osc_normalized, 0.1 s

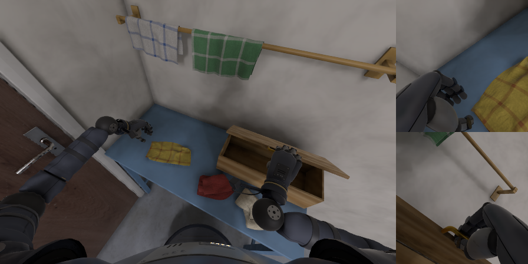R 389 -278 264, 67 -45 -59, 53 -27 81, 0, tips 15 44 123, 19 52 125, 5 48 125, -12 56 121, -27 57 109. L 576 261 102, 0 -10 -99, -89 45 -5, 30, tips 15 -24 124, 21 -69 125, 4 -69 125, -13 -70 122, -28 -71 109. Base. Head 0 52. Camera 127 -1 719, 61 0 -79, 0 -100 0

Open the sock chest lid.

[0.000, 0.000, 0.000, 0.000, 0.000, 0.000, 1.00, 0.000, 0.000, 0.000, 0.000, 0.000, 0.000, 0.000, 0.000, 0.000, 0.000, 0.000, 0.000, 0.000, 0.000, 0.000, 0.000, 0.000, 0.000, 0.000, 0.000, 0.000, 0.38, 0.000, 0.000, 0.000, 0.000, 0.000, 0.000, 0.000, 0.000, 0.000, 0.000, 0.000, 0.000, 0.000, 0.000, 0.000, 0.000, 0.000, 0.000, 0.000, 0.000]
